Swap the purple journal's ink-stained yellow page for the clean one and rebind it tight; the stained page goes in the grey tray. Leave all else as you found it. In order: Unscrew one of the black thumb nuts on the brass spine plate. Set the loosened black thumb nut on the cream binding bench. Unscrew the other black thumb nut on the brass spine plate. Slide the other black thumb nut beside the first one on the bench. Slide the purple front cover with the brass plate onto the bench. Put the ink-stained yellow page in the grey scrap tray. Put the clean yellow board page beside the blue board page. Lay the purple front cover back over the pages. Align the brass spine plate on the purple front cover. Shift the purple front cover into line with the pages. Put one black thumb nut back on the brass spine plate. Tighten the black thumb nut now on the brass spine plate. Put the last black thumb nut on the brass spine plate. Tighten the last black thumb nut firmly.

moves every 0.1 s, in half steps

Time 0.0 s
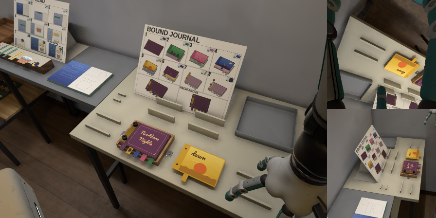C545 R547613293500600500439500579158t500410647i585472647m553573647r447573647l415472647e496467262

R500498498
R493498504500506500500t500504500i496501500m498497500r502497500l504501500
R484498513500514500500t500507500i493502500m496494500r504494500l507502500
R476500523500522500500t500510500i491503500m494492500r506492500l509503500
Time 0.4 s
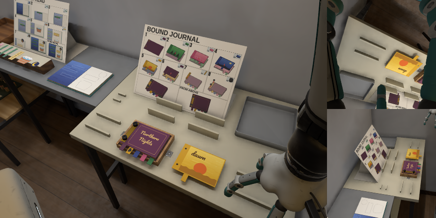C545 R545612296500600500444500583152t500416647i580474647m549568647r451568647l420474647e495467263

R471500530500526500500t500510500i491503500m494492500r506492500l509503500
R461500542500536500500t500508500i490503500m494492500r506492500l510503500
R450500555502548500500t500506500i490503500m494492500r506492500l510503500
R441502565502558500500t500505500i490504500m494491500r506491500l510504500
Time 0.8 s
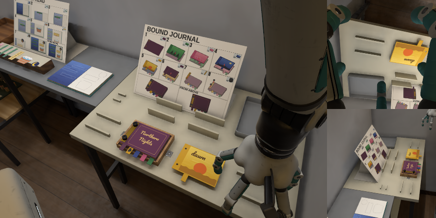C545 R536613306500600500473500596128t500426647i568478647m542558647r458558647l432478647e492467267

R436504568500564500500t500506500i490504500m494491500r506491500l510504500
R434506570500566502500t500507500i490504500m494491500r506491500l510504500
R436508570502568502500t500507500i490503500m493491500r507491500l510503500
R438510569502570500500t500508500i489503500m493491500r507491500l511503500
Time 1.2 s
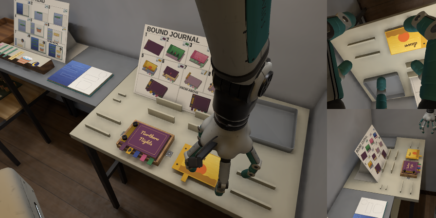C545 R522615322500600499522500597105t500435647i556482647m534547647r466547647l444482647e486468275

R438510569502570500500t500508500i489503500m493491500r507491500l511503500
R438512567502570502500t500509500i489504500m493491500r507491500l511504500
R438514567502572502500t500509500i489504500m493491500r507491500l511504500
R440516567502574502500t500509500i489504500m493490500r507490500l511504500
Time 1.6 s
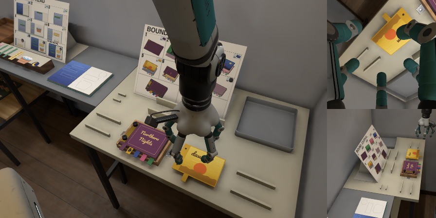C545 R508618337500600500569500572080t500446647i543486647m526536647r474536647l457486647e480472284

R439518565500576500500t500509500i489503500m493490500r507490500l511504500
R441522563500576500500t500510500i489503500m493490500r507490500l511503500
R441522563502578502500t500511499i488504499m493490499r507491499l512503499
R443524562502580502500t500511499i488504499m493491499r507491499l512503499
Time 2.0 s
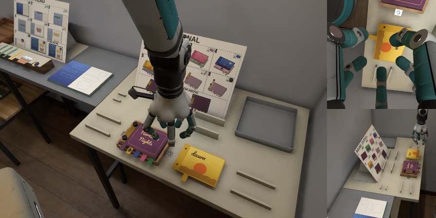C545 R496623352500600499597500523052t500459647i529490647m518525647r482525647l471490647e475478294

R443524562502580500500t500511500i492503500m496495500r503495500l508503500
R443528562502580500500t500511500m497496500r503496500
R445530560502582500500t500511500i496501500m497496500r503496500l504502500
R446532558502584502500t500511500m498497500
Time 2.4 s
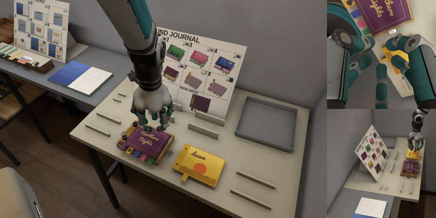C545 R483630366500600499593499463034t500472647i522493647m514519647r486519647l478493647e469486303

R446532558502584502500t500508497i486504494m492489494r508489494l514504494
R450534555502582500500t500501500i499500500m500499500r501499500l501500500
R453534552500578500500t500501501
R459528543500568500500t500508497i492503496m495493496r505493496l508503496
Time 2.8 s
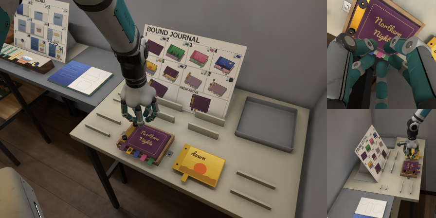C545 R473638378500600499556499417026t500477646i519494646m512516646r489516646l481494646e464496312

R468522533502554500500t500518490i477508485m486481485r514480485l523507485
R476516523502542500500t500499500i503499501m502503501r498503501l497499501
R481514516502532500500t500492504
R488508511502520500500i512497506l488497506
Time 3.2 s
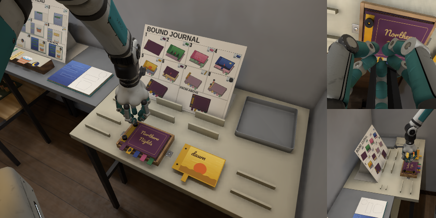C545 R468642383500600499529499404022t500479645i517494645m511515645r489515645l483494645e460503315

R496502503502510502500t500497502
hold
hold
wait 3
R499496496
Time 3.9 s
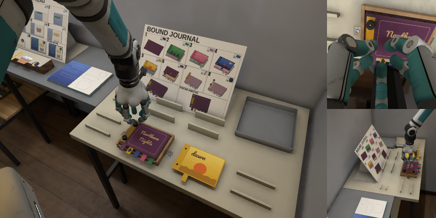C545 R468642384500600500527500404028t500478647i520493647m513517646r488518646l480493647e460503315

hold
R499496496
hold
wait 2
R504496497 B499501500
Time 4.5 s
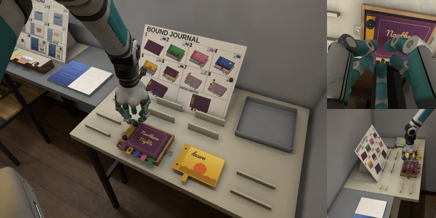C545 R468642384500600500527500404028t500478647i520493647m513517646r488518646l480493647e460503315

R506496499 B498501500
R508498498 B496502500
R512498498 B494503500
R516498499 B493504500
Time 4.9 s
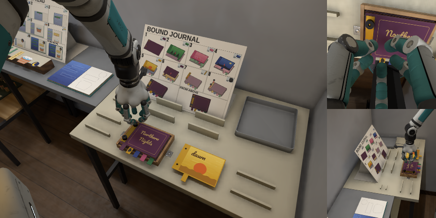C545 R468642384500600500527500404028t500478647i520493647m513518646r488518646l480493647e460503315

R518498500 B492505500
R520498500 B491506500
R522498500 B489506500
R527498501 B488507500
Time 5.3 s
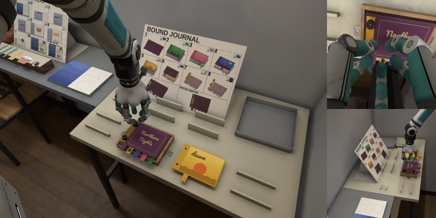C545 R468642384499600500527500404028t500478647i520493647m513518646r488518646l480493647e457504314

R529496500 B488507500
R529496500 B487508500
R531498500 B486508500
R533498502 B486508500
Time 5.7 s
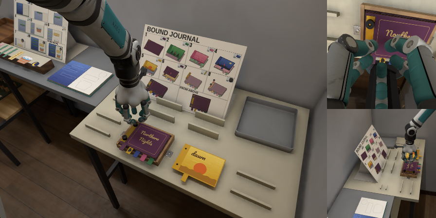C545 R468642384499600500527500404028t500478647i520493647m513518646r488518646l480493647e454505314

R531498502 B486508500
R533498502 B486508500
R531498502 B486508500
R531496502 B486508500
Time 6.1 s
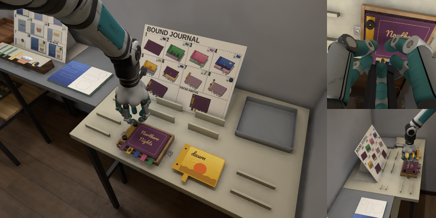C545 R468642384499600500527500404028t500478647i520493647m513518646r488518646l480493647e451507313

R531498500 B487508500
R529498500 B488507500
R525498501 B489507500
R522498500 B489506500
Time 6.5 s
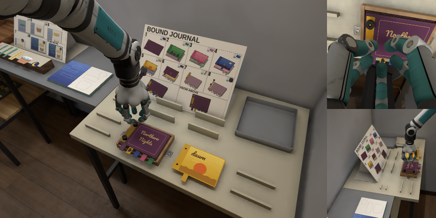C545 R468642384499600500527500404028t500478647i520493647m513518646r488518646l480493647e448509312

R520496500 B490506500
R518496498 B492505500
R516498499 B493504500
R512500500 B495503500
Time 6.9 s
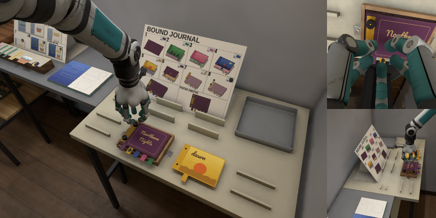C545 R467642384499600500527500404028t500478647i520493647m513518646r488518646l480493647e446510311

R508496498 B496502500
R506496499
hold
hold
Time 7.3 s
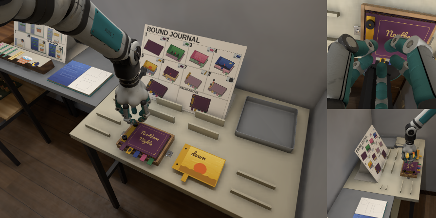C545 R468642384500600500527500404028t500478647i520493647m513518646r488518646l480493647e445511311

hold
hold
hold
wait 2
Re500506498
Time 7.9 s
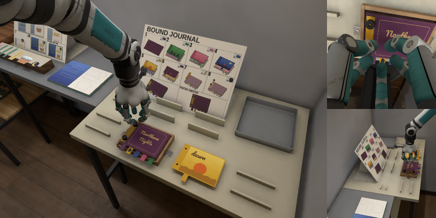C545 R468642384500600500527500404028t500478647i520493647m513518646r488518646l480493647e445511311

R500496498
Re499508496
Re499508496
Re499510496
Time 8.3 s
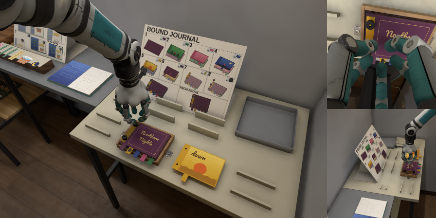C545 R468642384500600500527500404028t500478647i520493647m513518646r488518646l480493647e445512310

Re499510494
Re497512494
Re496514493
Re496514493
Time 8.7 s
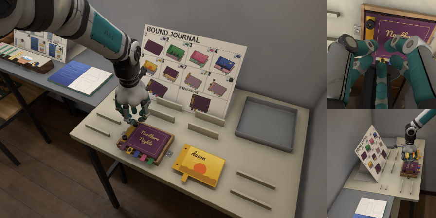C545 R468642384500600500527501404028t500478647i520493647m513518646r488518646l480493647e444513308

R501496496e496516493
Re496516491
Re496518491
Re496520491
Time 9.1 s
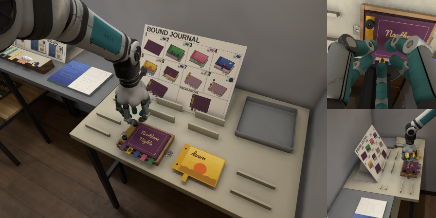C545 R468642384500600500527501404028t500478647i520493647m513518646r488518646l480493647e444516306

Re496522491
Re496522491
Re496522491
Re496522491
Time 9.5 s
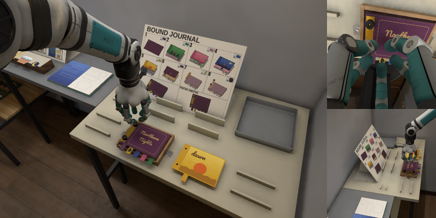C545 R468641384500600500527501404028t500478647i520493647m513518646r488518646l480493647e443520303

Re496524491
Re496524491
Re496524491
Re496524491
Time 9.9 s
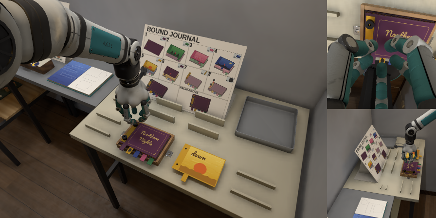C545 R468641384500600500527501404028t500478647i520493647m513518646r488518646l480493647e442524301

Re496526491
Re496528491
Re496528491
Re496528491
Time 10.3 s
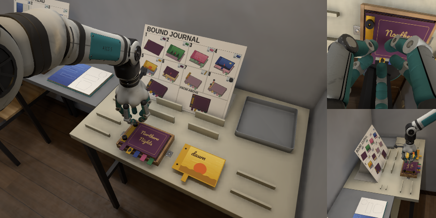C545 R468641384500600500527500404028t500478647i520493647m513518646r488518646l480493647e441529298

Re496528491
Re496530491
Re496530491
Re496530493
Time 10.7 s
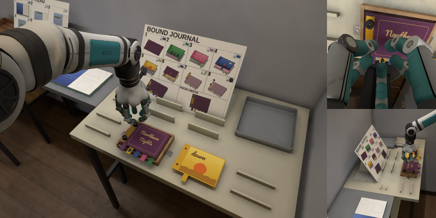C545 R468641384500600500527500404028t500478647i520493647m513518646r488518646l480493647e440535295

R500498498e496530493
Re496532493
Re496532493
Re496532493
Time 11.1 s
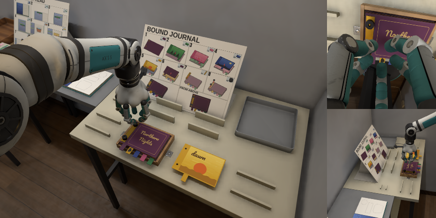C545 R468642384500600500527500404028t500478647i520493647m513518646r488518646l480493647e440541293

Re497528494
Re497524496
Re498520498
R500500498e498520498
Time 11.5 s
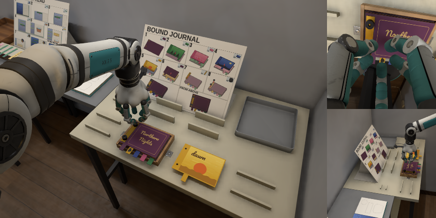C545 R468641384500600500527500404028t500478647i520493647m513518646r488518646l480493647e439545291

Re500518498
hold
Re500512500
hold
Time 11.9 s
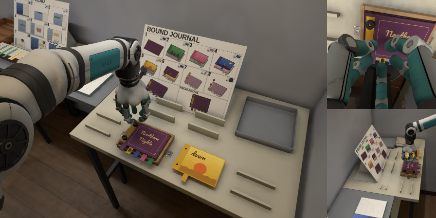C545 R468641384500600500527500404028t500478647i520493647m513518646r488518646l480493647e439548290

R499500496
hold
hold
hold
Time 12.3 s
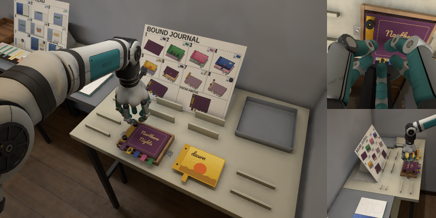C545 R468642384500600500527500404028t500478647i520493647m513518646r488518646l480493647e439548290

R498508498500506500500
R496518503500512500500
R493532514500518500500
R489542525500526500500
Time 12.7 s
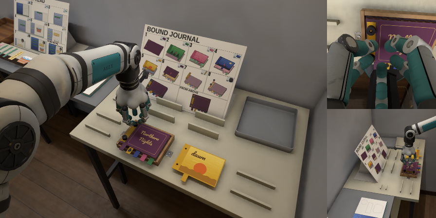C545 R467647386500600500516500401028t500478647i520493647m513518646r488518646l480493647e439551292

R483548530500530500500
R483548530500530500500
R489540518502522500500
R497530505502514500500
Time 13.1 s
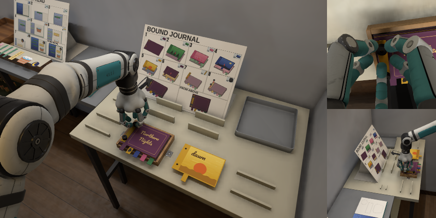C545 R464657392500600500497500400028t500478647i520493647m513518646r488518646l480493647e439558299

R500520498
R500516498t500502500i498501500m500500501r500499501l502501500
Rt500505500i495502500m497497501r502497501l505502500
R499502496t500505500m495494500r504494500
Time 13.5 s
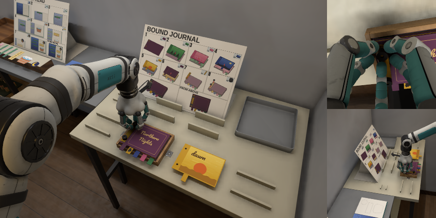C545 R464660392500600500496500400023t500481647i518494647m512517647r488516647l482494647e439559300

Rt500505500i495502500m496495500r503496500l505502500
Rt500505500i499500499m496495499r503495500l505502500
Rt500502499i497501498m499498499r500499499l501500499
Rt500503498i492502496m497495497r503496497l505502497
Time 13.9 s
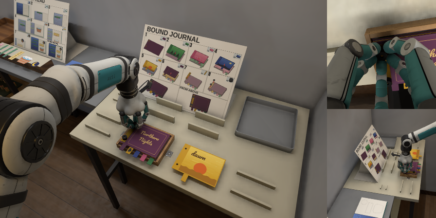C545 R464660392500600500496500400015t500484647i518494647m509513647r491513647l485495647e439559300

Rt500506496i488504494m494492494r505493495l509503494
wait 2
Rt500504498
R500498498500492500500
R500498498500456500500
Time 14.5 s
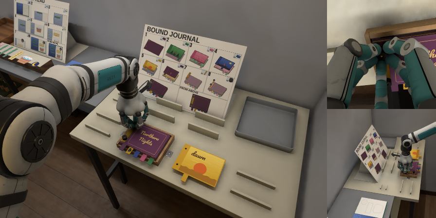C545 R464660392500600500498500400013t500486646i517494647m508512646r491511646l486496646e439559300

R500498498500418500500
R498498498500400500500t500502498i490501495m498495497r505497497l506502496
R498498498500396500500t500502499i490499496m499495498r506498498l505503497
R500498498500396500500l504505497
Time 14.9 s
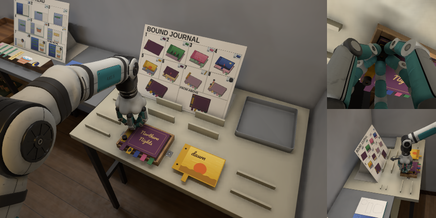C545 R464660392500600500561500421014t500485645i517496647m507513646r490511646l487494646e439559300

R502498498500396500500i491500496m498493497r506497497l504506497
R502498498500396500500t500503498m497493496r507496496l506505496
R499498496500396502500t500503499i491499496m498495497r506497497l505504497
R499498496500396502500i489496495
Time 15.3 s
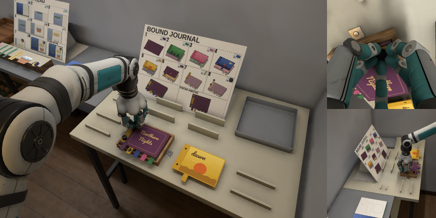C545 R464660392500600500599500487013t500484646i519500647m508511646r491511646l486496646e439559300

R497498496500394500500t500504498i487493495l506504497
R497498496500394500500t500506497i485492494m497496497r506497497l507504496
R500498498500396500500i489496495m496495497r506495496
R501500496500396500500i495499498l510500496
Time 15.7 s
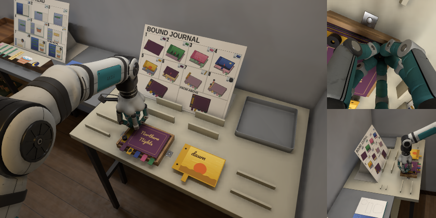C545 R463660392499600501580500560014t500483647i510493644m507510645r491513647l482499647e439559300

R503500493500394498500i496505497m496495497r506492495l512499495
R501500496500394498500
R502500498500396498500i493505496m494495496r503493496l508501496
R502500498500396500500
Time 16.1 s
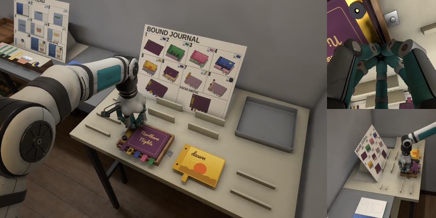C545 R464660392500600500514500599012t500485646i512494645m508510645r491512646l485497646e439559300

R502500498500396500500i493502496r505494496l508503496
R502500498500396500500
R502500498500396500500
R502500498500396500500
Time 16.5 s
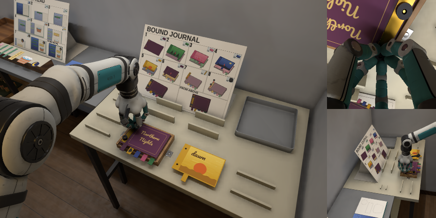C545 R464660391499600500440500580012t500485646i512494645m508510645r491512646l484498646e439559300

R500500498500396500500
R500500498502396500500i492502496m496494496r505495496l507504496
R500500500502396500500
R500500500500396500500
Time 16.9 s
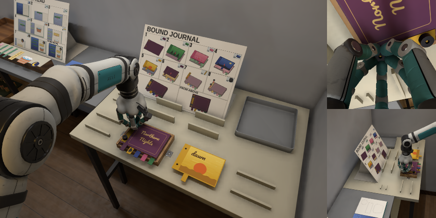C545 R464660391500600500401500515012t500485646i512493645m508509645r492512646l484499646e439559300

R500500500500396500500
R498500498502396500500
R498500498502396500500
R498500498500396500500
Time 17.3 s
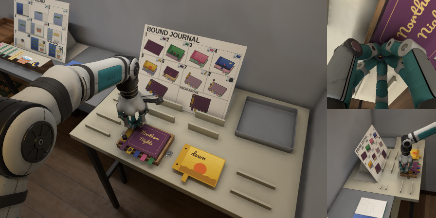C545 R464660391500600500419500441012t500485646i512493645m509509645r492513646l484499646e439559300

R498500498500406500500
R498500498500444500500t501504498i492501496m494495496r505496497
R498500498500480500500
hold
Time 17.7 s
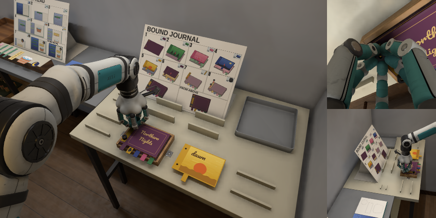C545 R464660392500600500453500412012t500485646i512493645m509509645r493513646l484499646e439560300

Rt501504497i491502495r504495497
Rt501503498i494502497m496496497r503496498l505502497
R497498496t500501499i498500499m499499499r501499499l501501499
R497498496502510500500t500500501i501500500m500501500r500501500l499500500
R498498498502546500500t500499500m500501500r500501500
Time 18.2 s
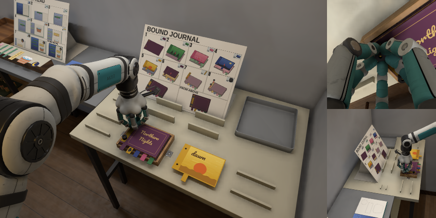C545 R464660392500600500447500415015t500483647i513492645m510510645r492514646l483499646e439559300

R498498498500584502500i501500500m500501500r499501500l499499500
R500498498500602502500t500499500i501500500m500501500r499501500l499499500
R500498498500604500500t500497500i503499500m501503500r498503500l497498500
R499498496500604500500t500496500i503499500m502504499r498503500l496499500
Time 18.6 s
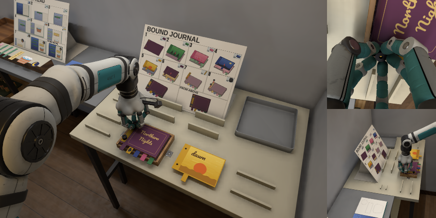C545 R464660392500600500404500474019t500481646i515492645m511512645r491515646l481499646e439559300

R499498496500604500500m502503500l497499500
R502496498500604500500t500499500m501501500
R502496498500604500500i502500500m501501501r499501500l499498500
R500498498500604500500t500499500i503501501m501502501r498501500l500497500
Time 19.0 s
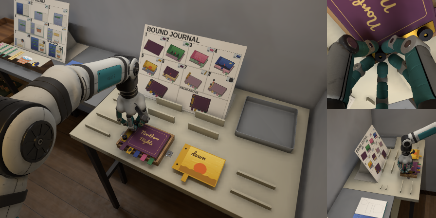C545 R464660392500600500413500549024t500479646i517491645m512514645r490517646l479497646e439559300

R500498498500604500500i503502501m501503501l500497500
R500498498500604500500i503502501
R499498496500604500500m500502501r499500501l500498501
R499498496500604500500
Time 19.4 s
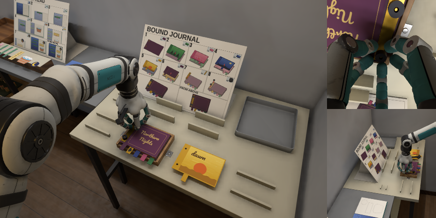C545 R464660391500600500473500596027t500478646i520493646m513517646r488518646l479494647e439559300

R500496498500604500500l500499500
R500496498500604500500
R500498498500604500500
R499498496500604500500
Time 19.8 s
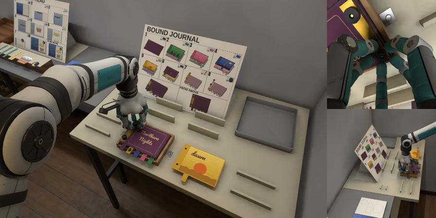C545 R464660392500600500549500587028t500478646i520493646m513517647r487518647l479493646e439559300

R499498496500604500500
R500498498502604500500
R500498498502604500500
R500498498500604500500
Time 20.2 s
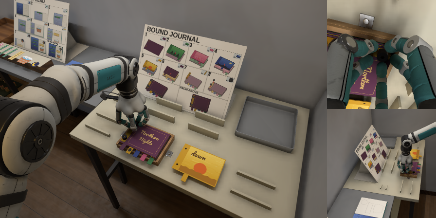C545 R464660392500600500596500528028t500478646i520493646m513517647r487518647l479494646e439559300

R500498498500604500500
R500498498500604500500
R499498496502604500500
R499498496502604500500m499499500r501499500
